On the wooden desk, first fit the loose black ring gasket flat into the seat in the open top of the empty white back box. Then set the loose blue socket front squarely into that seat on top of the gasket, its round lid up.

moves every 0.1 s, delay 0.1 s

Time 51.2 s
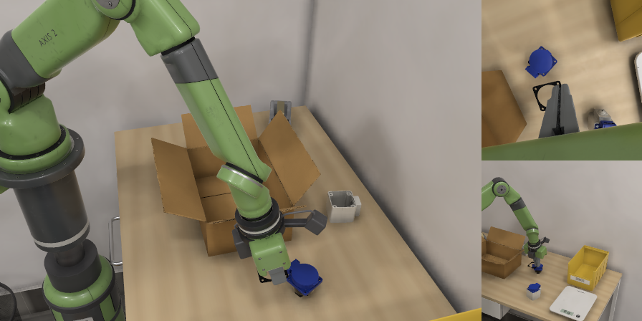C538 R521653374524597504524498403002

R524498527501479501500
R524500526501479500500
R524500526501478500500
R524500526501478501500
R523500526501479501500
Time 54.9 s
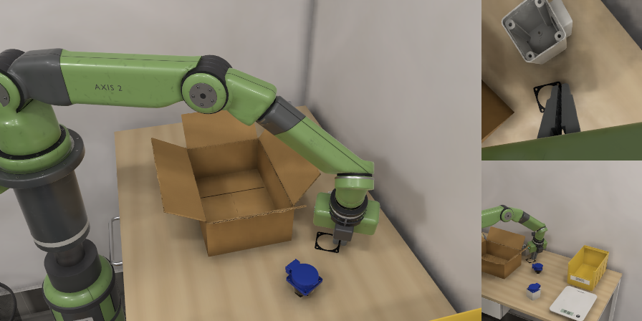C538 R552674413507596528597500476004

hold
hold
hold
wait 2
R502492499
R506482498500498500500
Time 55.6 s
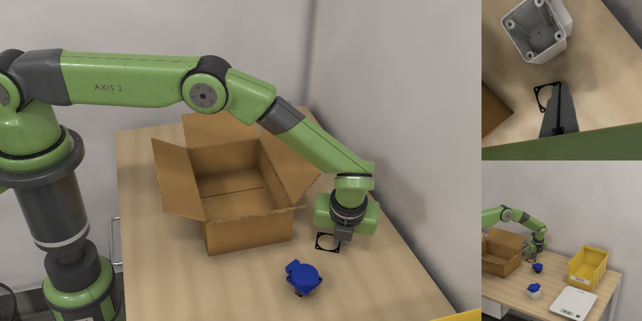C538 R552674413507596528597500476002

R514467499500494498500
R518461503500490497500
R520462510500486495500
R518470517499483495500
R512482522499484495500
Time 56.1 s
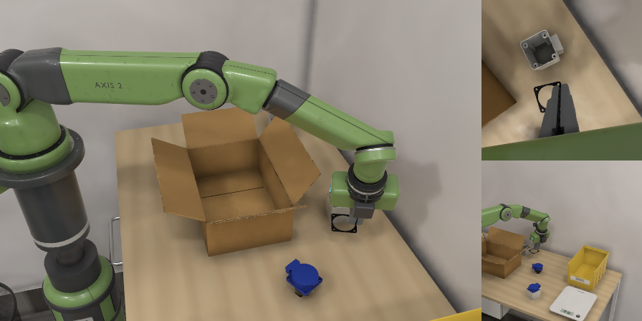C538 R559658415507595529600495492002

R508490525500487496500
R503497520500492498500
R501500514
R499502507
hold
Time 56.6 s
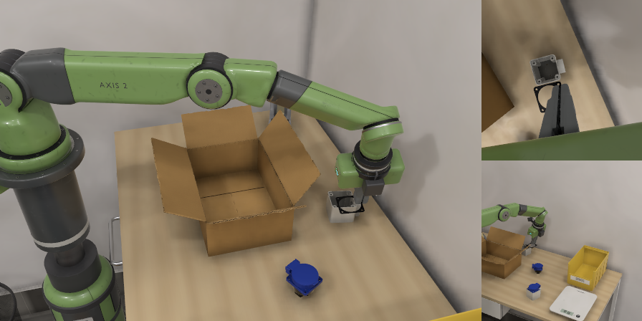C538 R561656423507595529599491505002

hold
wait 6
R500502506499499499500
R500504514498499499500
R499507523496500499500
R499509526495500500500
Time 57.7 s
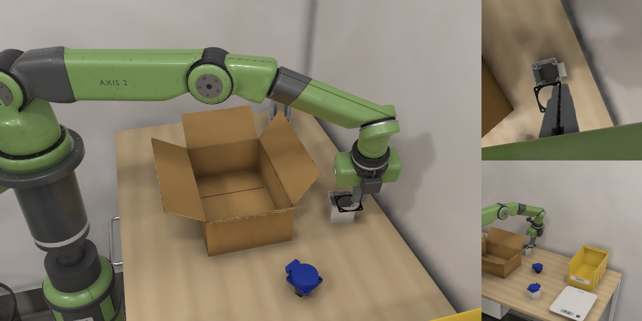C538 R561657427507596528599491506002

R499511522496500500500
R500513514497500500500
R500511506
R500507503
R500503501
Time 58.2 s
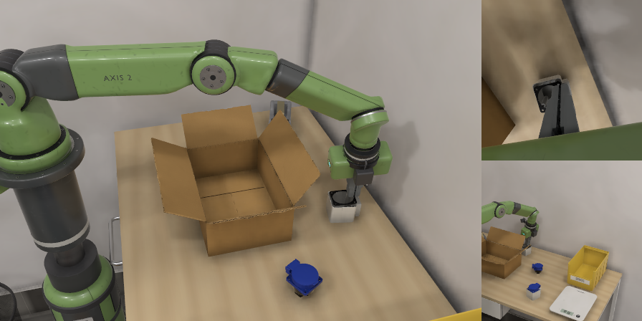C538 R561662434508597523599491506002

R500502501501500500500
R500501502502500500500
R500501501504500500500
R499501501505500500500
R498501500505500500500
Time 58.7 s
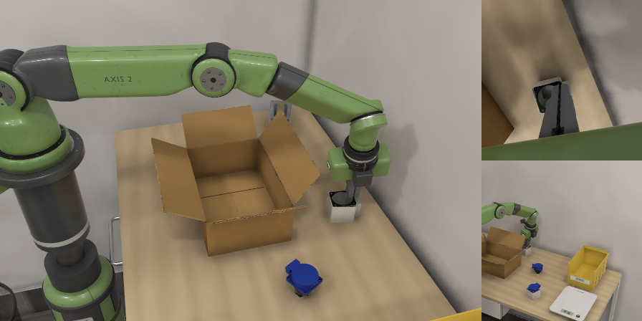C538 R561663435508596526599490506002

hold
R499500500502500500500
R499500500
R499500500500500501510
R500500500500500500507
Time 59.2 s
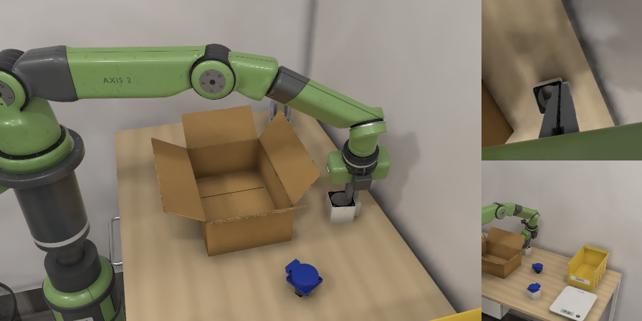C538 R560663435508595530599490505002

R500500500
hold
hold
hold
hold
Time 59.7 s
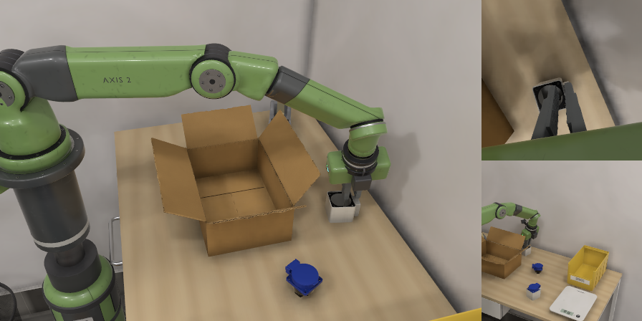C538 R560663435508595530599490505013

hold
R499490500500500501500
R497479500500500502540
R492467499499500504540
R486464498499500507540
R486470498499500507540
R490481498500500505533
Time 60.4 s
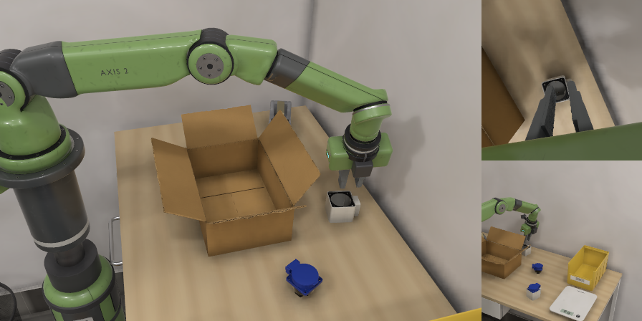C538 R557651434502596529600496505036

R495492499
R498497500
R499499500500500501500
hold
hold
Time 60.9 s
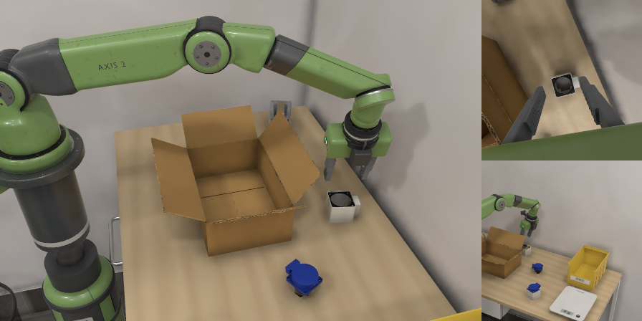C538 R555648434499596529600500505062

hold
R509500498500501497511
R518500493501503494500
R526500483502507491500
R526500474504511490500
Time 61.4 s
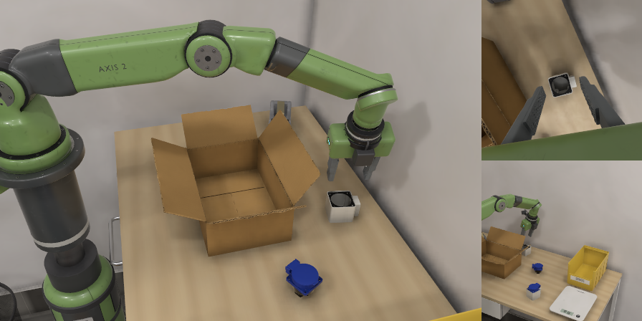C538 R557648433502596529600497504066

R517500464505515493500
R504501458506517496500
R492501455506519499500
R484500455505520501500
R480501455504520501500
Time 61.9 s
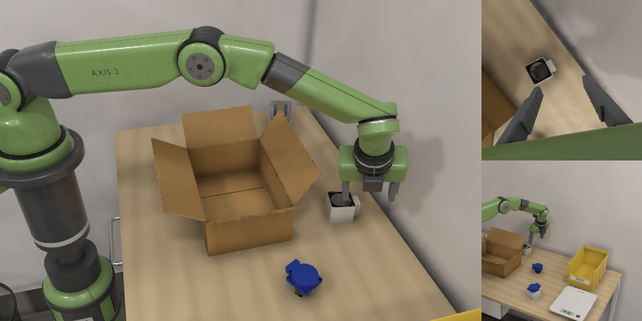C538 R562648415519592534597488477073

R478501454503520501500
R477502453502520500500
R476501454502520500500
R473501454501520500500
R469501456500520501500
